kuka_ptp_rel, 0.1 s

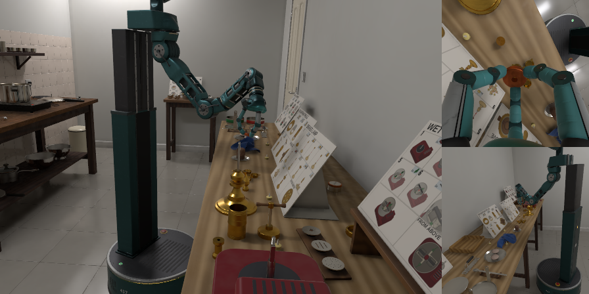R joints 0 38 97 -34 -103 -161, 557 -82 232, -11 -17 -98, -76 64 -3, 30, tips 0 -24 152, 19 11 151, -21 12 151. Torso joints 714. Base. Camera 1040 -1343 535, -42 87 -26, 89 44 4

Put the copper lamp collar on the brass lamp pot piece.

PTP_REL {A1 2.97, A2 2.27, A3 -3.34, A4 1.37, A5 0.76, A6 0.64}
GRIP(15.1)
